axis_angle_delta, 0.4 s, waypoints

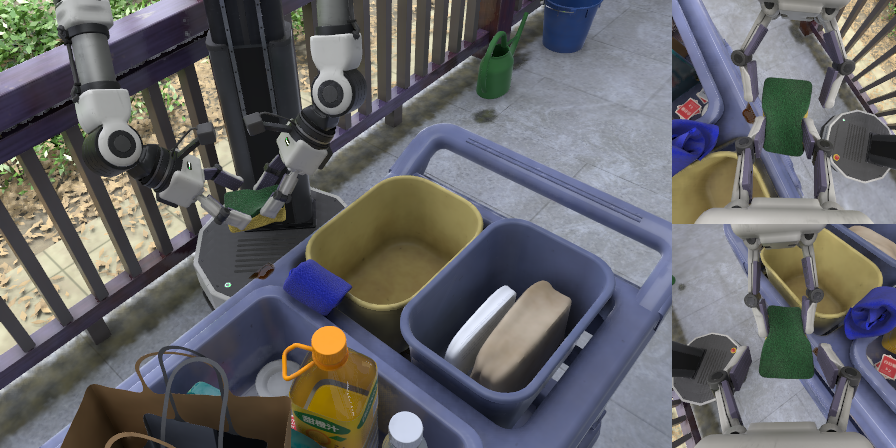R 640 58 1025, -16 71 -68, 98 21 0, 82. L 634 101 1026, 16 -59 -79, -97 -26 0, 45. Camera 1373 235 1699, -70 -2 -71, 3 100 -6

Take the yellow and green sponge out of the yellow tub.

right position: 0.0 0.0 0.0; rotation: -0.58 0.82 0.02 0.1; gripper: 3.4
left position: 0.0 0.0 0.0; gripper: 4.4
